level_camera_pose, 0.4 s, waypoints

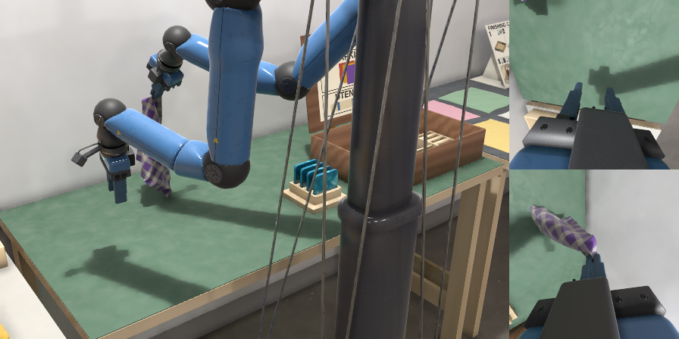R -284 547 1705, -37 78 50, -63 -61 48, 2. L -348 699 1379, -7 98 19, 45 20 -87, 44. Base. Camera 1678, 0 42 91, 100 1 0
R429637676463578550437439548002 L413675595493598519545520413044 B500500500

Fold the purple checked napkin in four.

R437645669466582547434444550003 L413675594488598517542520412044
